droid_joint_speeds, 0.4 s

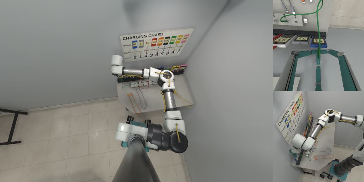R joints 88 -7 -90 88 71 -84 12, 545 284 191, 26 15 -95, 8 98 17, 7, tips 0 -10 199, 9 8 199, -6 3 197. Torso joints 428. Base. Camera 39 10 1077, 35 7 -93, 20 -98 0

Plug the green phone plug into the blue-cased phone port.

[-0.04, 0.10, 0.04, 0.09, 0.01, 0.08, 0.11, 1.00, 0.000, 0.000, 0.000, 0.000, 0.000, 0.000, 0.000, 0.000, 0.000, 0.000, 0.000, 0.000, 0.000]
